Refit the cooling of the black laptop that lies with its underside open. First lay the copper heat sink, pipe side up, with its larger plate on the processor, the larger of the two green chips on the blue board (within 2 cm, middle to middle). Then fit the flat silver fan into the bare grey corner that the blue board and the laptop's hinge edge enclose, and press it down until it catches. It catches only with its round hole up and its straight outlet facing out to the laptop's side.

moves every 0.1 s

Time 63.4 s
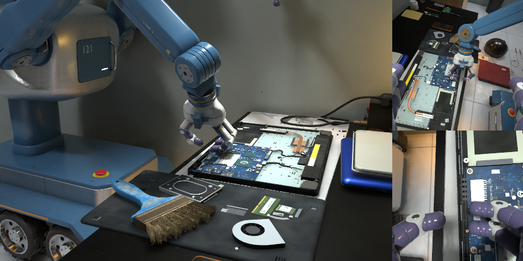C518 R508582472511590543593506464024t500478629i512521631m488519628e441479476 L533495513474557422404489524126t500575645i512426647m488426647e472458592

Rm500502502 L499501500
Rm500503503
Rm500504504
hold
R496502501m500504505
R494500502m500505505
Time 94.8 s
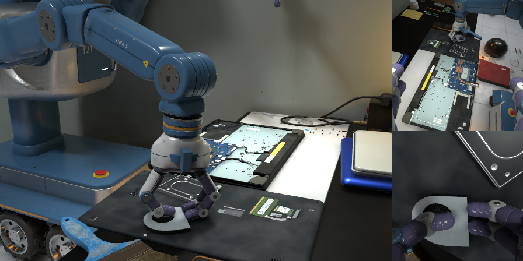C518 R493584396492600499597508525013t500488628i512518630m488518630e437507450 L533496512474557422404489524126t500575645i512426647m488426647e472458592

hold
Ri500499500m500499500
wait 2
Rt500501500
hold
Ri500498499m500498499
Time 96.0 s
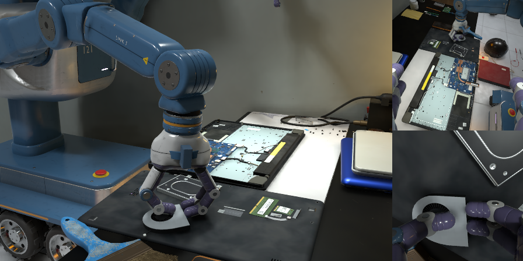C518 R493582396492600499597507525011t500489628i512516630m488517630e436506450 L533496512474557422404489524126t500575645i512426647m488426647e472458592

R495489503
R495488504
R493486507
R493483511499505500500i500499500m500499500
R495482515499512499500t500502500
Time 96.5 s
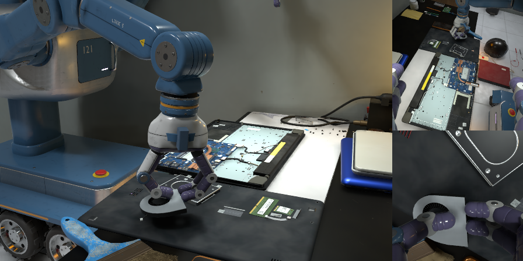C518 R492576398493600499598507520010t500489628i512515630m488516630e434499451 L533496512474557422404489524126t500575645i512426647m488426647e472458592

R500486517499519499500t500502499
R506492518499524499500
R509497518499526499500i500499500m500499500
R509499517499526499500
R509499517499527499500
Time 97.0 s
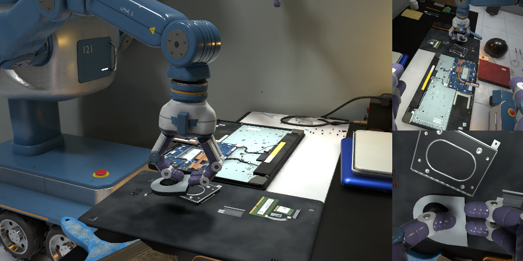C518 R496573406494600500597506476009t500490628i512515630m488516630e435493455 L533496512474557422404489524126t500575645i512426647m488426647e472459592

R509499516499526499500
R509499516499526499500m500499500
R510500516499526499500t500502500i500499500m500499500
R509500516499526498500t500502502i500496501m500496501
R509500517499526498500
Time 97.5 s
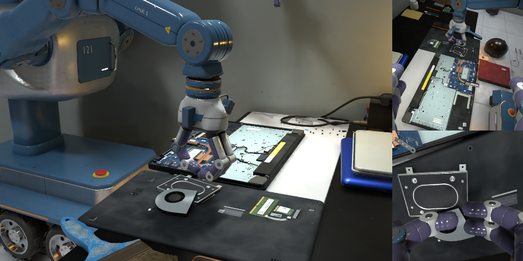C518 R503573414496600500575503434004t500492629i512513630m488513630e438492459 L533496512474557422404489524126t500575645i512426647m488426647e472458592

R509500516500526499500t500502502i500496501m500496501
R510500516500526499500t500503500i500495500m500495500
R509501515500524499500t500502500i500495500m500495500
R503500510500514499500i500495500m500495500
R499500504500505500500t500500499i500499499m500499499
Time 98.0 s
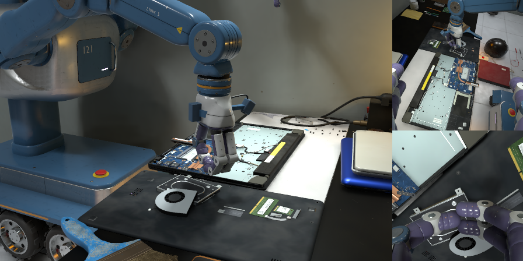C518 R508574420497600501548502412000t500494630i512506631m488507631e441492462 L533496512474557422404489524126t500575645i512426647m488426647e472458592

Rt500504497i500497498m500497498
Rt500507496i500495497m500495497
Rt500508495i500494497m500494497 L498500501
R495499500499497500500t500501498i500500499m500500499
R492499498498493500500t500489502i500510501m500510501
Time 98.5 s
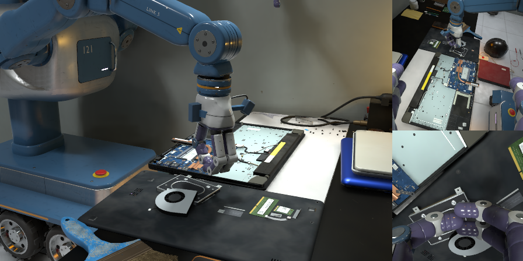C518 R507574420497600500550502413000t500497627i512505629m488506629e441492462 L533496512474557422404489524126t500575645i512426647m488426647e472458592

R488499495496488501500t500482503i500515501m500515501
R484499493494483501500t500481503i500516501m500516501
R481500490492478502500t500487502
R478499488492475503500
R477500488491473505500t500498499
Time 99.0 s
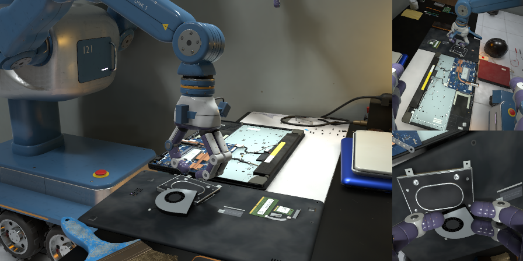C518 R499574414496599487578495437029t500476631i512522630m488523630e436485462 L533496512474557422404489524126t500575645i512426647m488426647e472458592

R476500488491473506500
R477500488491473507500
R477500488492474508500
R479499489493477508500
R482499491494480507500
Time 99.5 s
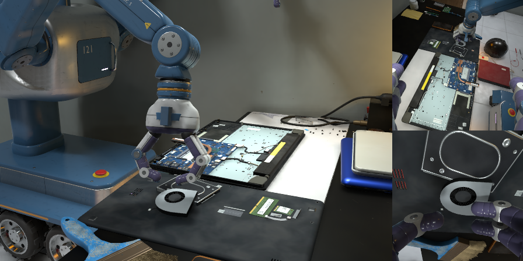C518 R489575408493596472597499475029t500476630i512523630m488523630e429478461 L533496512474557422404489524126t500575645i512426647m488426647e472458592

R486499493495485506500
R490499496497491504500
R495499498498495502500
R497499500
hold
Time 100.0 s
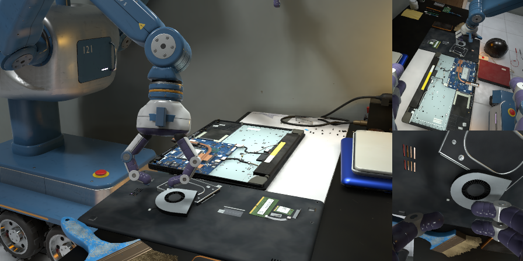C518 R485575406493594466600505492030t500476630i512523630m488523630e427476460 L533496512474557422404489524126t500575645i512426647m488426647e472458592

hold
R498505500
R497510499
R497512499
R498511500
R499510500
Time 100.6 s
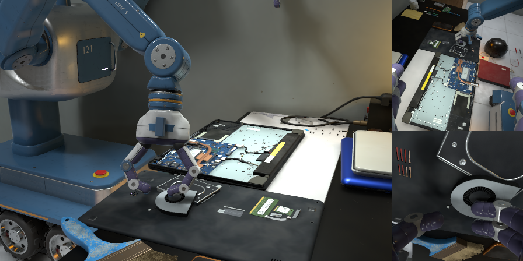C518 R485580405493594466600505491030t500476630i512523630m488523630e428478459 L533496513474557422404489524126t500575645i512426647m488426647e472458592

R499508500
hold
hold
Ri500502502
hold
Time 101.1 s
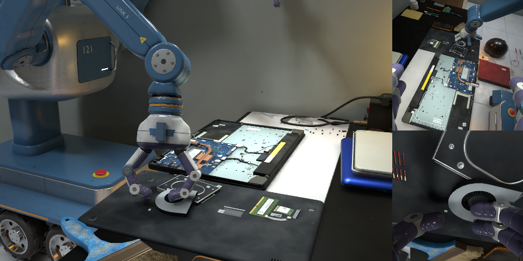C518 R485581405493594466600504491029t500476630i512522629m488523630e429479459 L533496513474557422404489524126t500575645i512426647m488426647e472458592

hold
R496501499i500503503
R494500497
R492501495i500503503
R491502493
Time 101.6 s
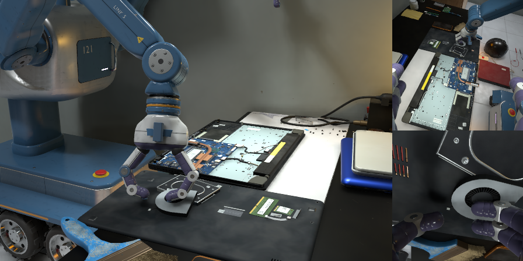C518 R484581404493594466600504491030t500476630i512523630m488523630e427479458 L533496513474557422404489524126t500575645i512426647m488426647e472458592

R490502492
R489503491i500502502
R489503490
R488504490
R488503490
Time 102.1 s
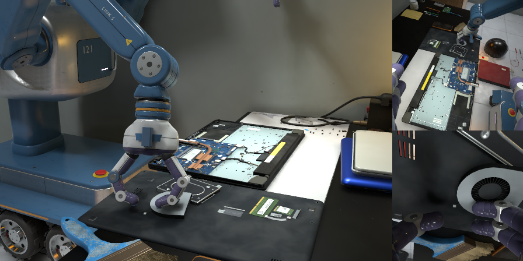C518 R480581399494594466600504492030t500476630i512524630m488523630e424479454 L533496513474557422404489524126t500575645i512426647m488426647e472458592

R488503490
R489503491
R490501492i500501502
R493495496
R497488500500501500500
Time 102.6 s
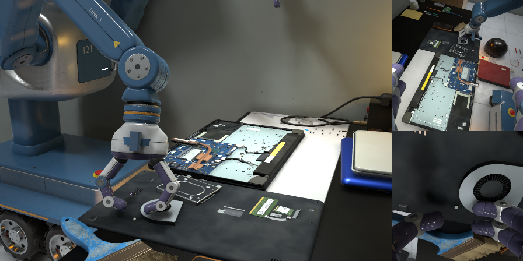C518 R476581395493594467600504492031t500476630i512525632m488523630e420480451 L533496513474557422404489524126t500575645i512426647m488426647e472458592

R506484504503505495500i500499500
R515483507507509489500i500498498
R521487508510512484500
R521490509511513483500
R517493507509510487500
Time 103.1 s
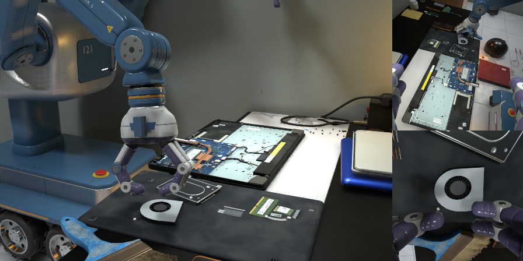C518 R484575399507597478596487475030t500476630i512523631m488523630e418478451 L533496512474557422404489524126t500575645i512426647m488426647e472458592

R511494505507507491500
R505497503
hold
hold
hold
R498502500501499502500
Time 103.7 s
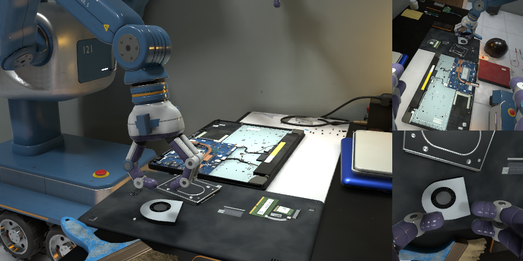C518 R488574400514598484593482469030t500476630i512523631m488523630e418478451 L533496512474557422404489524126t500575645i512426647m488426647e472458592

R500505501503497505500
R502508502506494508500
R503511502507492510500
R504512502508492511500
R503512503508493510500
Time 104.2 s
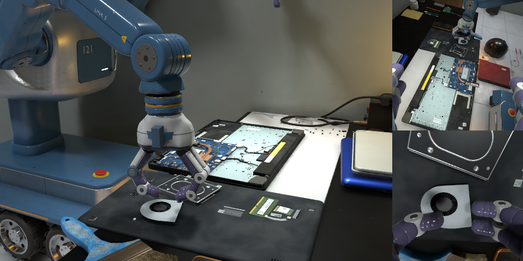C518 R490578400501600495597498477030t500476630i512523631m488523630e428488451 L533496512474557422404489524126t500575645i512426647m488426647e471458592

R502512503506494507500
R500512503504496504500
R499509502
R498507501
R498503501
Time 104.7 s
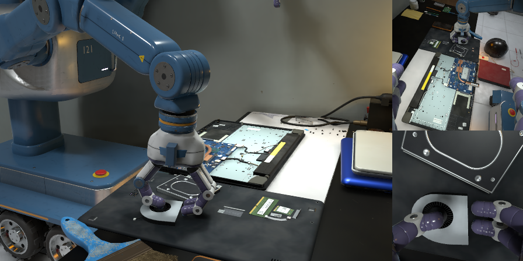C518 R491584401493600501598507484030t500476629i512523631m488523630e434499451 L533496513474557422404489524126t500575645i512426647m488426647e472458592

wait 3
Rt500499501
hold
Rt500499502
hold
Ri500499500m500499500
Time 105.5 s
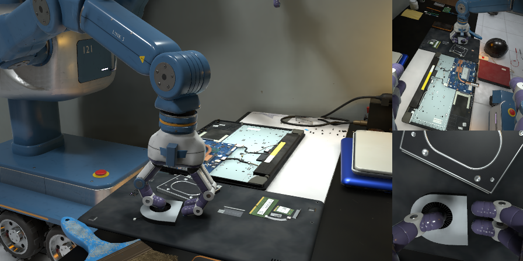C518 R491584401493600501598507484029t500476629i512523631m488523630e434499451 L533496513474557422404489524126t500575645i512426647m488426647e472458592

Rt500504501i500495500m500495500
R497499502
Ri500495500m500495500
R497499501t500503500i500495500m500495500
Ri500495500m500495500
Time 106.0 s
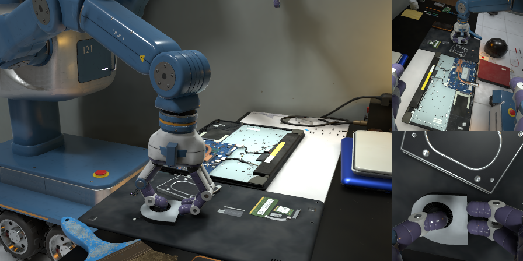C518 R491584401493600501598507484019t500481629i512517631m488517630e434499451 L533496513474557422404489524126t500575645i512426647m488426647e472458592

Rt500503500i500498500m500495500
Rt500503500i500501500m500500501
Rt500504500m500501500
Rt500504500
Rt500504501m500501500
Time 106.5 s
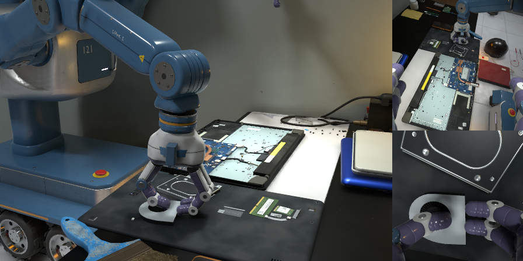C518 R491584401493600501598507484013t500486629i512516631m488515631e434499451 L533496513474557422404489524126t500575645i512426647m488426647e472458592

R497499502t500503501
Rt500500501
Rt500501499i500496499m500497499
Rt500505496i500493497m500494497
Rt500507495i500492496m500492496
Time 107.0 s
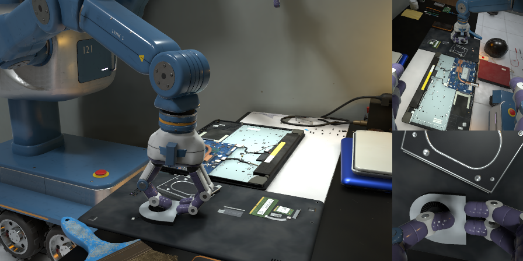C518 R491584401493600501598507484009t500488629i512515630m488514630e434498451 L533496513474557422404489524126t500575645i512426647m488426647e472458592

Rt500504497i500496498m500495498
Rt500502499i500499500m500498500
Rt500501499m500499500
hold
R498500501
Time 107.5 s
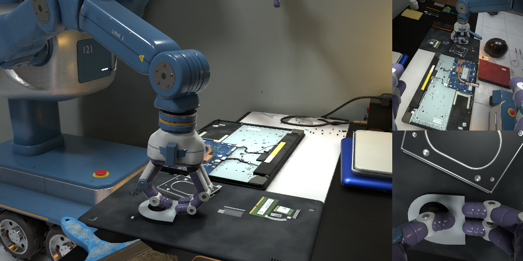C518 R491584401493600501598507484007t500489628i512513629m488512629e434498451 L533496513474557422404489524126t500575645i512426647m488426647e472458592

hold
hold
hold
R497498502
R497496502
R497494501
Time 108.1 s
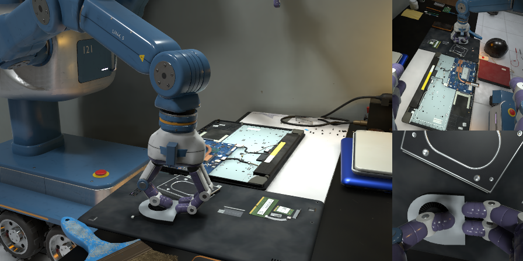C518 R491583401493600501598507484007t500488628i512513629m488512629e434498451 L533496512474557422404489524126t500575645i512426647m488426647e472458592

R497492501
R497490502
R497489502
R495487504
R493485507500501501500
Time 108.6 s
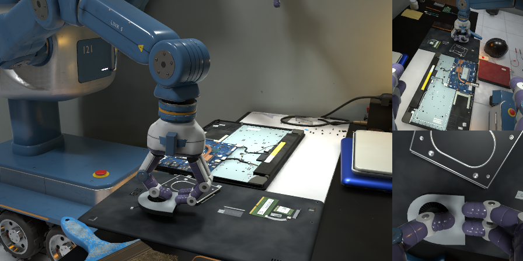C518 R491579401493600501598507484007t500488628i512513629m488512629e433496451 L533496512474557422404489524126t500575645i512426647m488426647e472458592

R495482511499507500500
R500483516499515500500
R506488517499521499500
R511494518499524499500
R513498517499525499500
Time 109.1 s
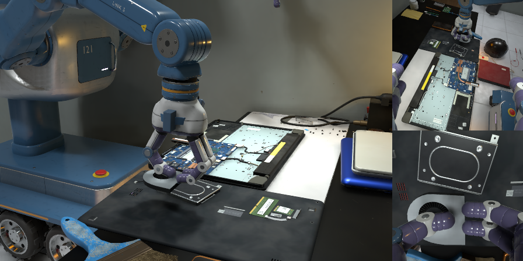C518 R493573408495600501590505457007t500488628i512513629m488512629e432488455 L533496512474557422404489524126t500575645i512426647m488426647e472458592

R513500517499526499500
R513500516499526499500
R513500516499525499500
R513500517499526499500
R513500517500526499500
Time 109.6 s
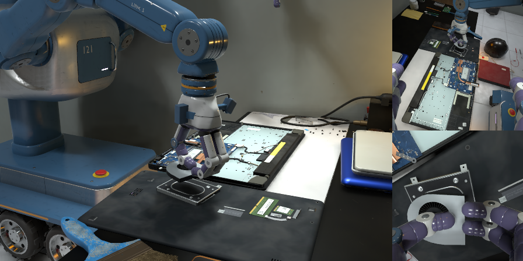C518 R501573416496600501562503421007t500488628i512513629m488512629e437489460 L533496512474557422404489524126t500575645i512426647m488426647e472458592

R513500517500526499500
R513501517500526499500
R513502516499525499500
R513502517499526499500
R513502517500525499500
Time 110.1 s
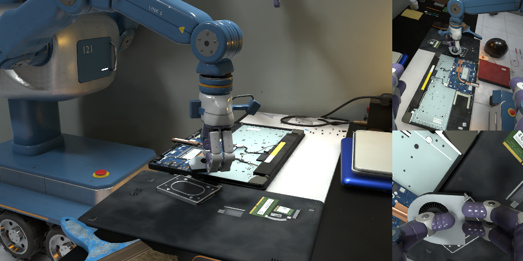C518 R510574425498600502519502402007t500488628i512513629m488512629e442491465 L533496512474557422404489524126t500575645i512426647m488426647e472458592

R513502517500526499500
R513503517500526499500
R512503516500526499500
R512502516500524499500
R511502515500523499500
